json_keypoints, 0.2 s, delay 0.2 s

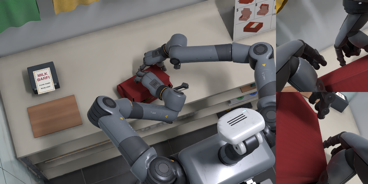R 583 -38 62, -10 -1 -100, 42 91 -5, 72, tips 17 -13 122, 29 106 123, 6 44 75, -13 40 67. L 515 31 132, 35 13 -93, -87 -32 -37, 78, tips 16 17 120, 26 -77 128, 6 -78 125, -15 -72 123. Base. Camera -21 435 1779, 29 -20 -94, -42 -91 6
{"right": {"points": [594.6, -37.3, 181.4, 563.6, -79.9, 64.2, 601.8, 3.5, 59.7], "thumb": [16.8, -13.4, 121.6], "index": [29.0, 105.7, 123.3], "middle": [5.6, 44.1, 75.0], "ring": [-13.1, 40.2, 67.2]}, "left": {"points": [472.6, 15.9, 242.9, 472.2, 15.5, 113.4, 557.0, 47.1, 149.7], "thumb": [16.2, 16.5, 120.5], "index": [26.1, -76.6, 127.9], "middle": [5.6, -78.4, 125.3], "ring": [-14.7, -71.5, 123.0]}, "base": [0.0, 0.0, 0.000]}

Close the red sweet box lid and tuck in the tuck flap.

{"right": {"points": [593.9, -37.2, 181.2, 563.3, -79.0, 64.0, 600.7, 2.6, 59.6], "thumb": [16.9, -13.5, 122.0], "index": [28.0, 101.6, 124.0], "middle": [5.6, 44.0, 74.2], "ring": [-13.0, 40.3, 66.9]}, "left": {"points": [474.2, 16.5, 239.1, 483.2, 20.0, 112.9, 553.1, 46.0, 144.5], "thumb": [17.1, 12.5, 122.4], "index": [26.5, -76.8, 127.9], "middle": [5.6, -74.0, 125.3], "ring": [-14.6, -67.2, 120.8]}}
